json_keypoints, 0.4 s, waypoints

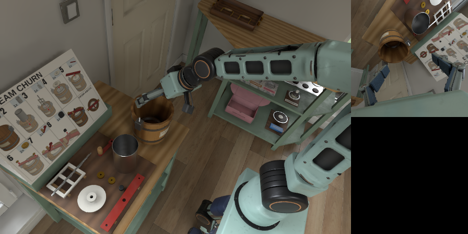R 473 -103 1148, 50 -7 -86, 43 89 18, 131. Base. Camera 239 382 1749, 19 -59 -78, -86 -48 16
{"arm": {"points": [413.1, -94.1, 1251.1, 440.8, -169.5, 1134.3, 505.7, -35.8, 1161.0]}, "base": [0.0, 0.0, 0.000]}

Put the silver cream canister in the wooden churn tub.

{"arm": {"points": [442.3, -75.8, 1197.5, 434.6, -83.4, 1056.9, 555.4, -32.3, 1125.5]}, "base": [-0.1, -0.2, 0.000]}
